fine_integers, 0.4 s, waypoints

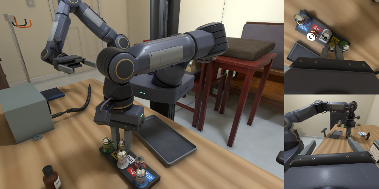R 445 -45 150, -4 100 -7, 100 4 7, 110. L 601 305 37, 0 0 -100, 28 -96 0, 22. Camera 861 565 370, -72 -53 -45, -59 81 -1
44471,-4452,14980,-11945,-13306,-11957,11000,60130,30454,3722,31099,4373,42,2215

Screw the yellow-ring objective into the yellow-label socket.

44443,-4487,14996,-11938,-13309,-11965,11000,60126,30469,3711,31385,-632,29,3715
